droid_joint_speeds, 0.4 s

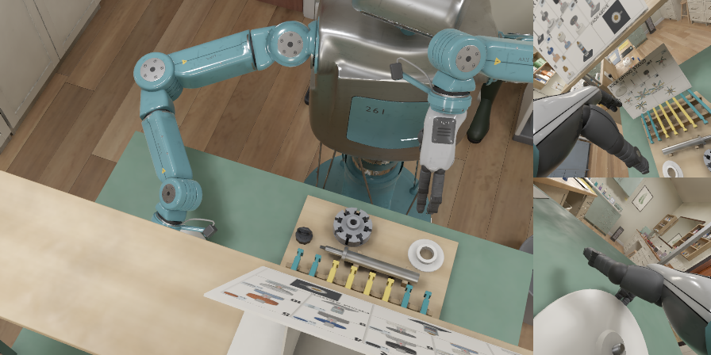R joints 56 76 -58 103 32 -60 74, 551 -505 16, 17 -11 -98, 82 -54 20, 0, tips 106 44 72, 20 59 127, 2 59 127. L joints 146 13 -87 81 98 -97 69, 474 18 414, 0 0 -100, -100 0 0, 96, tips 15 12 123, 21 -106 124, 4 -106 125. Torso joints 249. Base. Camera 1073 -163 1400, -50 -7 -86, -11 99 -2

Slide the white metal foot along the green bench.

[-0.15, 0.27, -0.01, 0.58, -0.01, -0.20, 0.34, 1.00, 0.000, 0.000, 0.000, -0.001, -0.003, -0.002, 0.000, -0.003, -0.001, 0.00, 0.00, 0.00, 0.00, 0.00, 0.00, 0.00, 0.00, 0.000, 0.000, 0.000, 0.000, 0.000, 0.000, 0.000, 0.000, 0.000, 0.000, 0.000, 0.000, 0.000]
